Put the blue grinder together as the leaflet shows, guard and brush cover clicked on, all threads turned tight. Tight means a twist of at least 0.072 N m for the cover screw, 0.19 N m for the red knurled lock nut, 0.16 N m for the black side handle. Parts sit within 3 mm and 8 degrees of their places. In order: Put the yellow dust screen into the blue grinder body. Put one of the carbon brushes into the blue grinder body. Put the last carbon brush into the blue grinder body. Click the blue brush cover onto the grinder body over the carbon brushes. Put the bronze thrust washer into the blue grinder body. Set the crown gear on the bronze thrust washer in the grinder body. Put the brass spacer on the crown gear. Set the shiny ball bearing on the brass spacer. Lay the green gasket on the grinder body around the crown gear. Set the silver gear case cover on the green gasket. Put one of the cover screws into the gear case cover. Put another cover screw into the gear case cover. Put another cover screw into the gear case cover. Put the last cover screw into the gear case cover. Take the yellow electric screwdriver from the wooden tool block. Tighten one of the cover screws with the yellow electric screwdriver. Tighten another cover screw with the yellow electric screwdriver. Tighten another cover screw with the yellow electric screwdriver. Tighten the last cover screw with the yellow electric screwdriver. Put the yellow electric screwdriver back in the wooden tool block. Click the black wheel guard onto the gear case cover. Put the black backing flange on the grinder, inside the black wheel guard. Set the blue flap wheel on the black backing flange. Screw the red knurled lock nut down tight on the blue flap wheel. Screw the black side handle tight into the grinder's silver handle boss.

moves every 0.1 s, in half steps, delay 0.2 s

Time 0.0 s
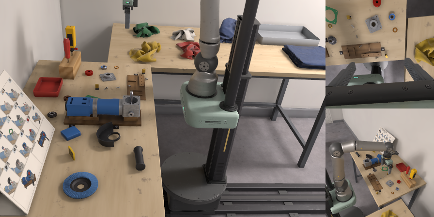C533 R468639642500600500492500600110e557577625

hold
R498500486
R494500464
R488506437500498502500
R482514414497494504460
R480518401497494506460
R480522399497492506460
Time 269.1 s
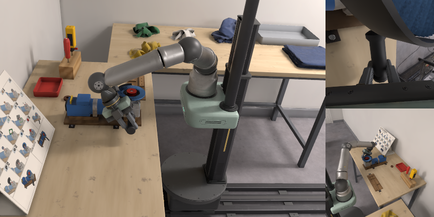C533 R487700512557582493582443507026e535626546

R499500504
R498500510500500502500
R497502508499500516500
R497504506499498530500
R497502504499498530500
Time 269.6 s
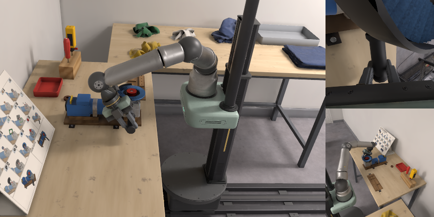C533 R487700513556582492583444507026e535625547

R497502504500500522500
R497502504499500518500e537488496
R497502506499498520500
R497502506501500520500
R497502504501500518500
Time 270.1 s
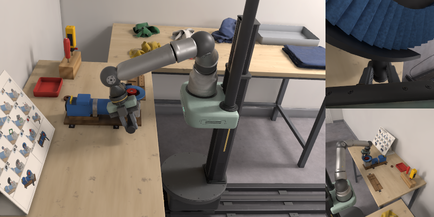C533 R486700513535593490593465508026e547619546

R497502504499500518500
R497502504501500520500
R497502506501500520500
R497502504501500518500
R497502504501500518500
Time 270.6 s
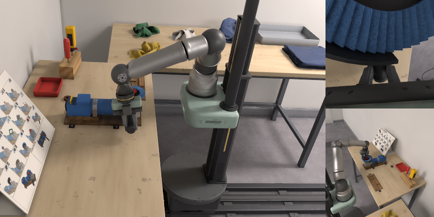C533 R486700513517598489598484509026e557616547

R497500504499500518500
R498500500500500512500
R499502496
R501500494
hold
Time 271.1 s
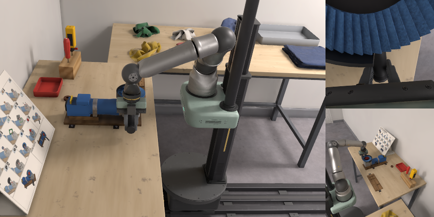C533 R485700513501599488600500509026e566614548

hold
R500500502514500502510e509524483
R497498508526502502500
R493490507520502501500
R485486504
R490508500
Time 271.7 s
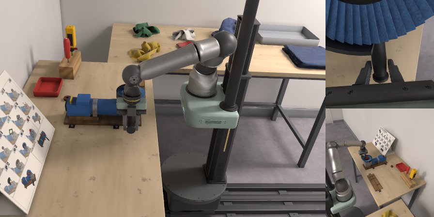C533 R485700514500600497600500508036e567618545

R492536499
R494552499
R496552499
R510534500
R522510500
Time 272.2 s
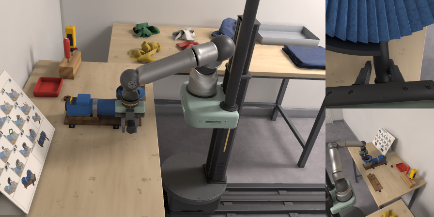C533 R484705514501600500600499508037e565621543

R520480501e523490506
R508458501
R506448501
R504448501
R490468498
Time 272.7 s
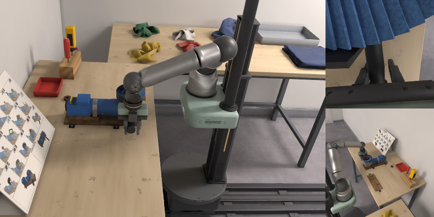C533 R486705514500600500600500508036e568620543

R476492498
R478522498
R492542499
R494552499e497528483
R496552499
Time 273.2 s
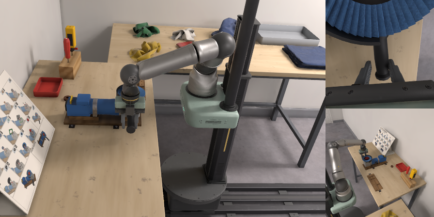C533 R484699514501600500600499508036e565618544

R510534500
R524510502
R522480502
R508456499
R506446501
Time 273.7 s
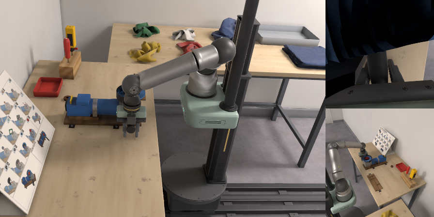C533 R486709514500600500600500508036e567622542

R502448500
R490470498
R476492496
R478520498e484520485
R492542499
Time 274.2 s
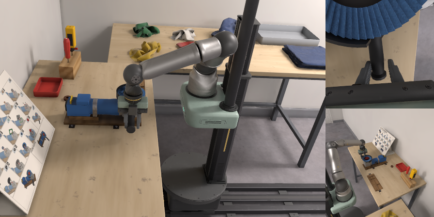C533 R485698514500600500600500508036e567617546

R494554499
R496552499
R510532500
R524510502
R520480501
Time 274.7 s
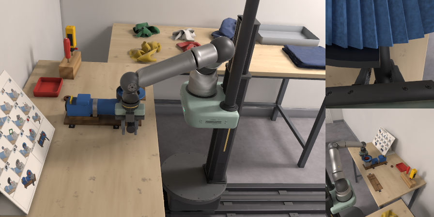C533 R484707514501600500600499508036e565622542

R508458501
R506446501
R502448500e509486510
R490468498e496498501
R476492496
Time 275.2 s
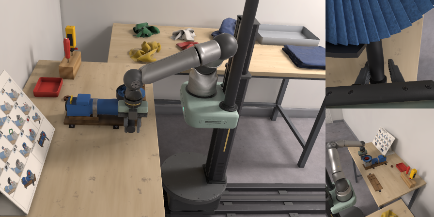C533 R486702514500600500600500508036e568618545

R478520498
R492542499
R494554499
R494552499
R494532499
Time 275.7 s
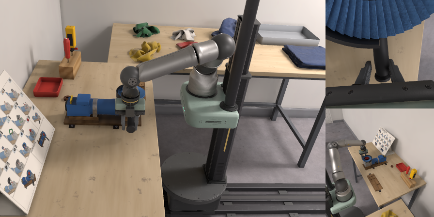C533 R484702514501600500600499508036e565620544

hold
hold
hold
R510502500
R524498502
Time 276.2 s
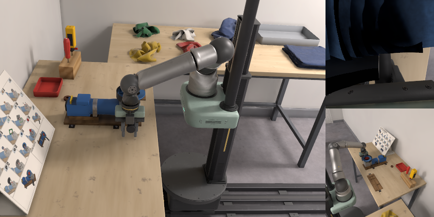C533 R484709514500600500600500508037e565622542

R522478502e521490506
R508458501
R506448501
R502448500
R490468498
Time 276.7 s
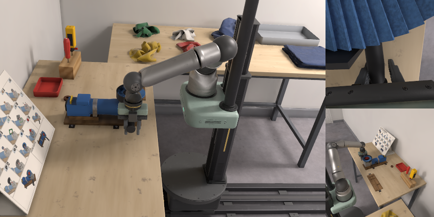C533 R486705514500600500600500508037e568619543

R476492496
R478520498
R492542499
R494556501e497528483
R494554501
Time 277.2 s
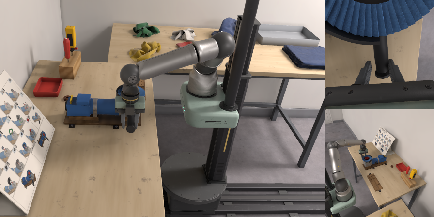C533 R484699514501600500600499508036e565618545

R494538501
R494518501
hold
hold
R502502502
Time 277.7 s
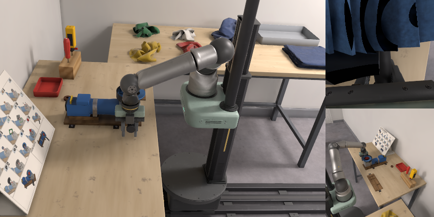C533 R484708514501600500600499508037e565622542

R508498501500500500463
R508496501
hold
hold
R498496500500500502500
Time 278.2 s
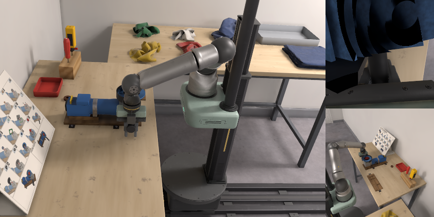C533 R485708514500600500600500508026e566622542

R496496499501500508500
R494496499500500514500
R492496499499500520500
R492496499498500522500
R494498499499500516500
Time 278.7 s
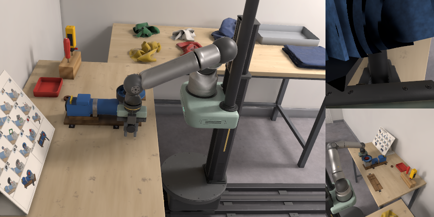C533 R484708514495600500600505508026e568621542

R496498499
hold
hold
R498498500501500506519
hold
hold
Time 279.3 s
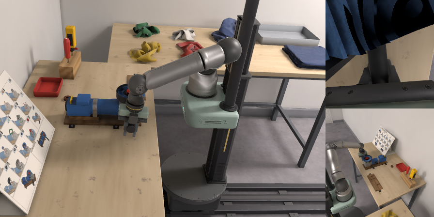C533 R483708514488599499599512508026e572621543

R500502500500500502500
R500494500
R500480500
R500452500
R500420500e509474518
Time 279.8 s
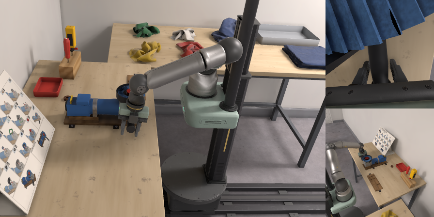C533 R483707514486599499599514508045e573621543

R500400500e509470522
R502396500e504466525
R500406500e500470522
R500428500
R500456500
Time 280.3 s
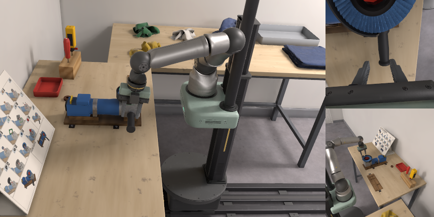C533 R483682514486599499599514508045e575614548

R500482500
hold
hold
R500500500
hold
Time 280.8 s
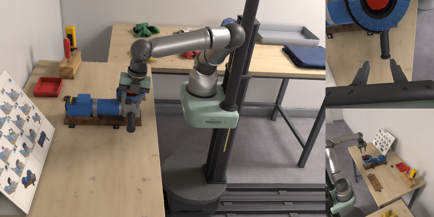C533 R483674514486599499599514508045e574610551

hold
hold
hold
hold
hold
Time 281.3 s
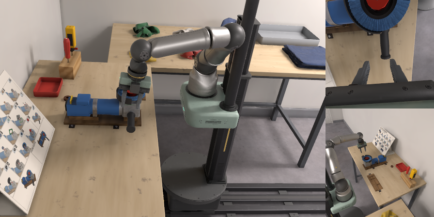C533 R483674514486599499599514508045e574610551

done
